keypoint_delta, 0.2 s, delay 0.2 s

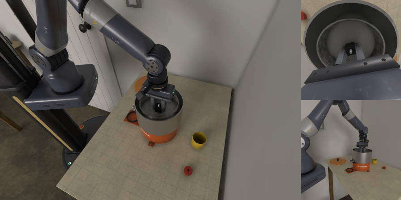R 6 476 386, 1 100 0, -91 1 42, 28. Camera 621, -5 74 67, 100 6 0

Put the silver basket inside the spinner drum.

R500502500516501493483501508
